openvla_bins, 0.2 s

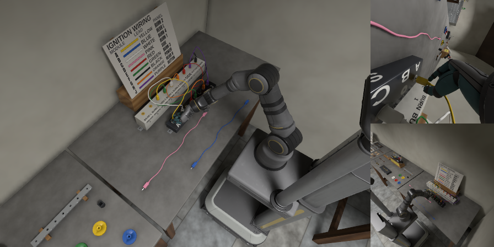R -59 -27 1119, -78 4 62, -36 78 -51, 8, tips 12 25 104, 13 53 105, 6 38 52. Base. Camera 1873, 1 -52 -85

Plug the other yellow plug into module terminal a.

128 127 127 128 128 128 29 128 128 128 128 128 128 128 128 130 128 128 128
